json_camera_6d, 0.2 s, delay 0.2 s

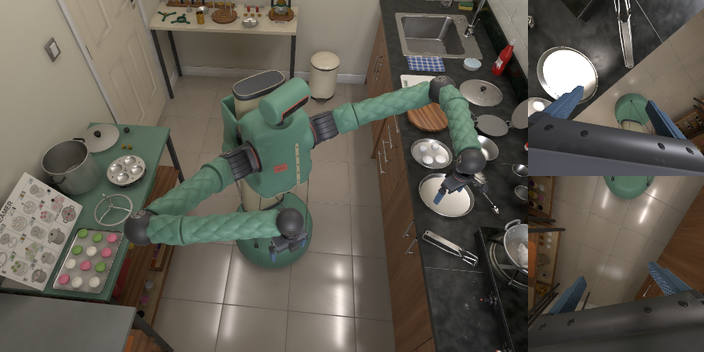R 85 267 1297, 2 60 80, 88 -39 27, 110. L 727 74 1431, 2 60 80, -88 40 -27, 110. Base. Camera 2274, -2 -60 -80
{"right": {"position": [0.085, 0.267, 1.297], "rotation": [-0.479, -0.697, 0.533, 0.877, -0.395, 0.273], "gripper": 0.110}, "left": {"position": [0.727, 0.074, 1.431], "rotation": [0.479, 0.697, -0.533, -0.877, 0.396, -0.272], "gripper": 0.110}, "base": [0.000, 0.000, 0.000]}

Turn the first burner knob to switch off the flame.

{"right": {"position": [0.085, 0.267, 1.297], "rotation": [-0.479, -0.698, 0.532, 0.877, -0.394, 0.273], "gripper": 0.110}, "left": {"position": [0.727, 0.074, 1.432], "rotation": [0.480, 0.697, -0.533, -0.877, 0.395, -0.272], "gripper": 0.110}, "base": [0.020, -0.033, -0.003]}
